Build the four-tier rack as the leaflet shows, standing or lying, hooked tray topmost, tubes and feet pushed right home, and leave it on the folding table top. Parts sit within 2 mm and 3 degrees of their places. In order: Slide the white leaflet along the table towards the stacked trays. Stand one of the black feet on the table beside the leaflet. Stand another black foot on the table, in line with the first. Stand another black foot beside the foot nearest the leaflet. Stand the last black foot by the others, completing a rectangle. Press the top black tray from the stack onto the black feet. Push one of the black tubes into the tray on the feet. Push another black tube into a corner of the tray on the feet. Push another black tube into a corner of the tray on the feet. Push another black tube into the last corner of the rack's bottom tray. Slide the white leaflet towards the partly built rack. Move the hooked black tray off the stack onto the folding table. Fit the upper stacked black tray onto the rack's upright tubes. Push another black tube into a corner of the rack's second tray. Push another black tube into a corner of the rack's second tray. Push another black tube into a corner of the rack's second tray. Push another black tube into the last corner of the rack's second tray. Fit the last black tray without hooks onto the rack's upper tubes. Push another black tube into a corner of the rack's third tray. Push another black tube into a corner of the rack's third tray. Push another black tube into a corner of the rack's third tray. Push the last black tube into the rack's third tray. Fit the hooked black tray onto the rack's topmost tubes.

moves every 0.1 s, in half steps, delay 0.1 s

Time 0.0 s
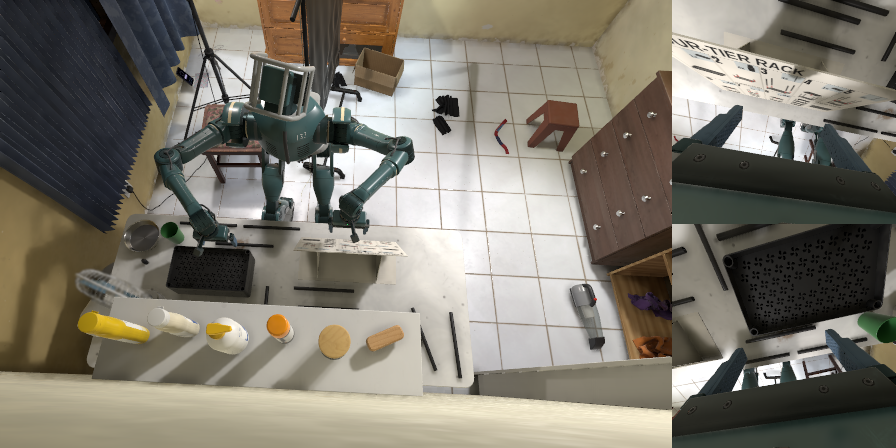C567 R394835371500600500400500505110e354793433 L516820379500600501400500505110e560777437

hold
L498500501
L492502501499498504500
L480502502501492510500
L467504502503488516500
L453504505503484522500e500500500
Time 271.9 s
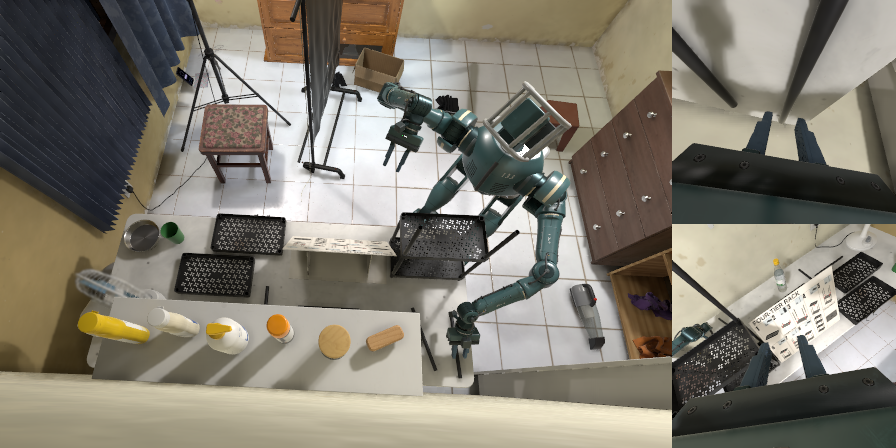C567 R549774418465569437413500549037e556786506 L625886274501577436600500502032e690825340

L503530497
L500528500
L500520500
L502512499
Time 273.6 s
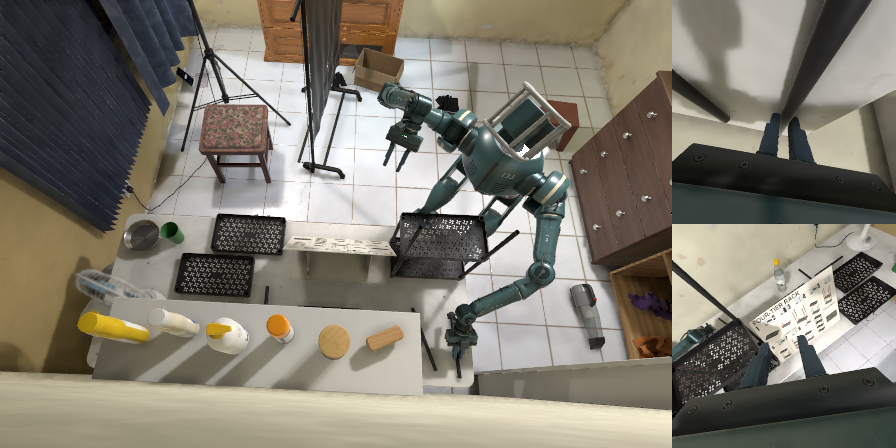C567 R549774418465569437413500549037e556786506 L626892273501577436600500502013e689828341

hold
hold
R500506500500504494495 L502472499
R499514498500508487500 L503444501501498502500
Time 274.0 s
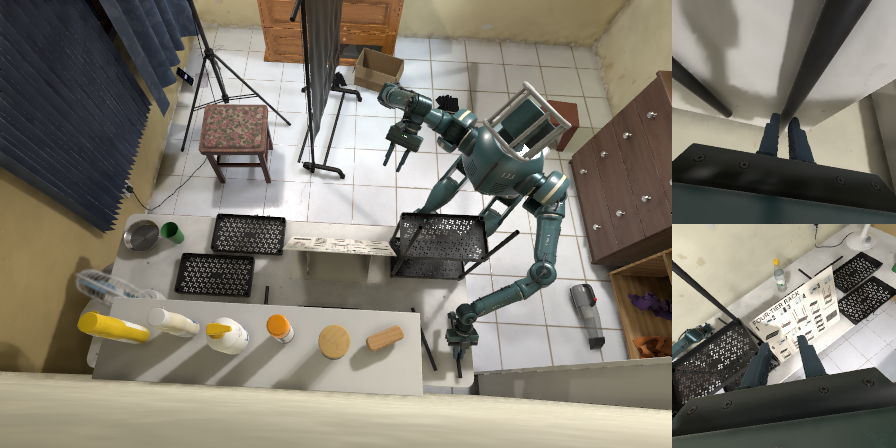C567 R549774418465569437413500549037e556786506 L626891273501577436600500502013e689827340

R499524496500514481500 L511438507505492509500
R496532495501516479500 L521446512509484516500
R496536493501516477500 L533444519511478522500
R496538493499518477500 L542436526512476523500
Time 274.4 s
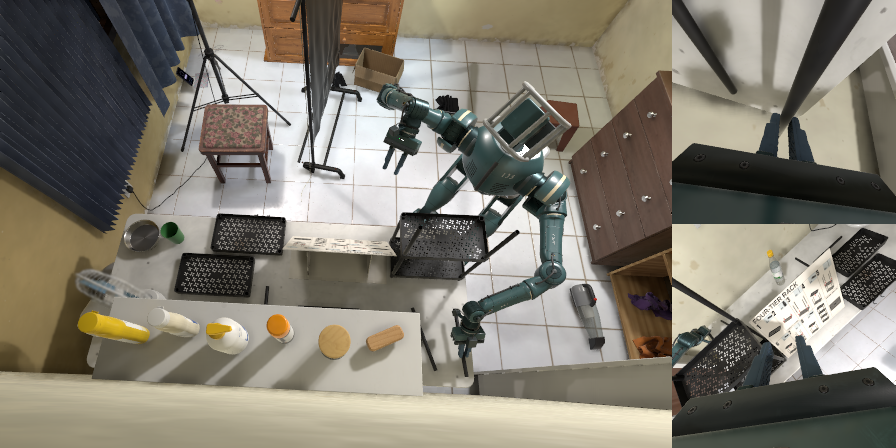C567 R549779417469574440418511557032e556787505 L628879275500579439599507509013e695822339

R496540493499518477500 L548434531514476525500e575468497
R496542493501518477500 L552434531515476527500e573468499
R496542493501516477500 L552434531514476525500
R496542493501516477500 L553434533514474525500
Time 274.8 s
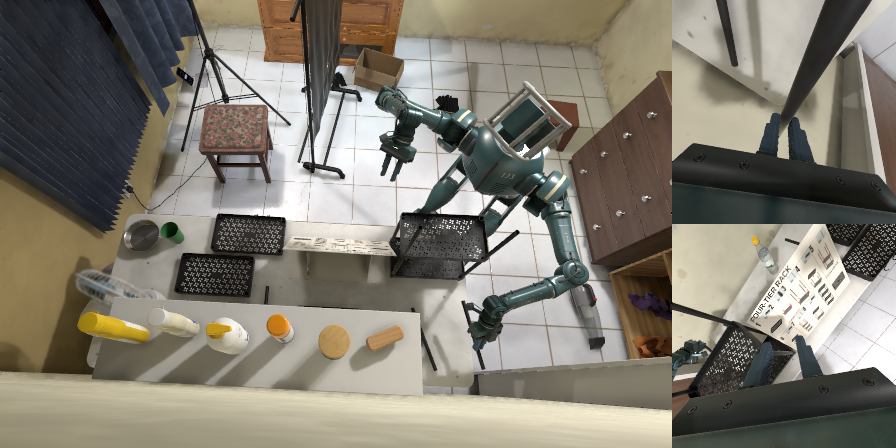C567 R548788416474578443430525567032e554790505 L638864281495584446593524528013e711815337

R496540493499518477500e495512504 L555432533515474527500
R496542493499518479500e496512506 L555434533515474527500
R496542493501516479500e496512501 L555436533514476525500
R495542491501516477500e496514499 L554436531514476525500
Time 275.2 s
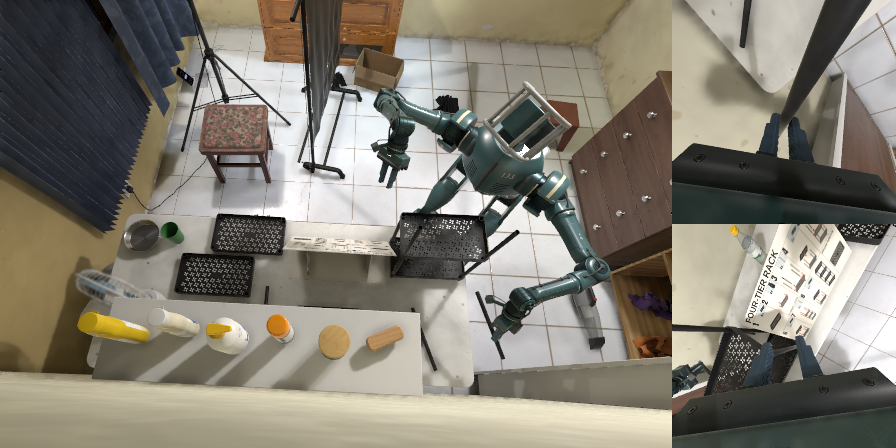C567 R547797414481582446445537575032e553793505 L650849288487588454580537548013e727812340

R495540491499518477500 L554434531514474525500
R496540493499518477500 L553434533514474525500
R498540492501516477500 L552436531514476525500
R495540491501516477500 L552438529515476527500
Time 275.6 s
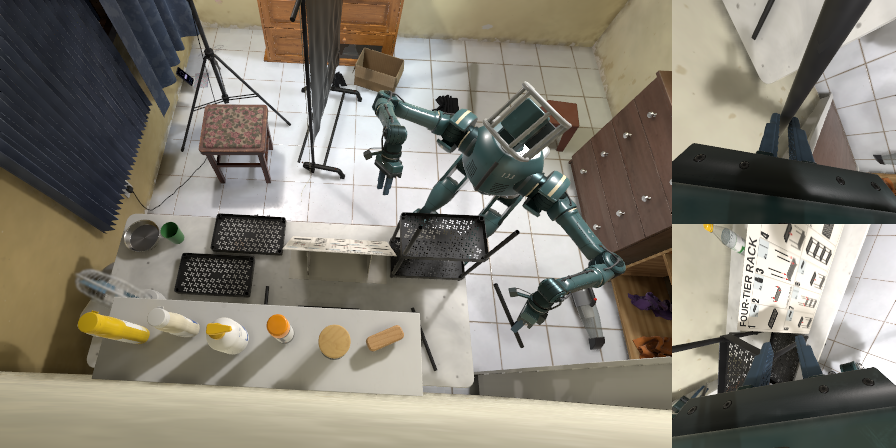C567 R546806412489584448463545581032e552797505 L662835295478589460561545565013e740811344

R495536491499518477500 L550440530515476527500
R496536493499518477500 L547440529514474525500
R498532494499514479500 L540450525512478523500
R498526494501514483500 L533458519511480522500
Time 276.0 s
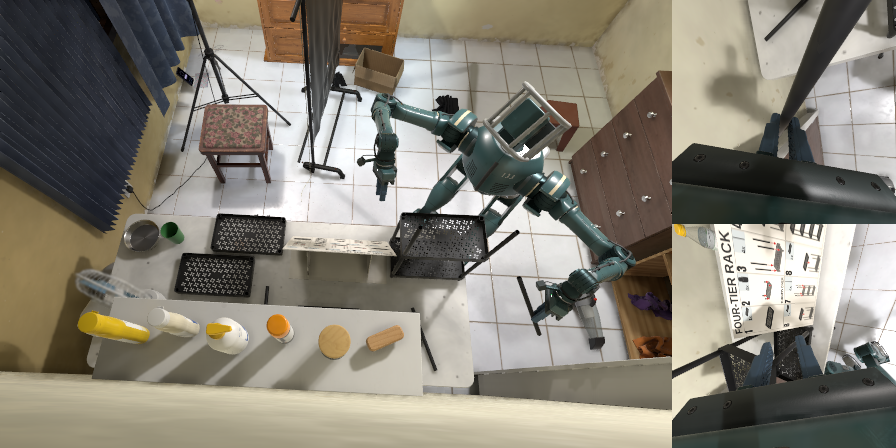C567 R545814410498586448482550584032e551801505 L673821302468587464538547580013e750811349

R499516496502510487500 L523472513509484516500
R501508497501506489500 L513484506506488511500
R499504498500504494500 L505494503504494505500
R500500500
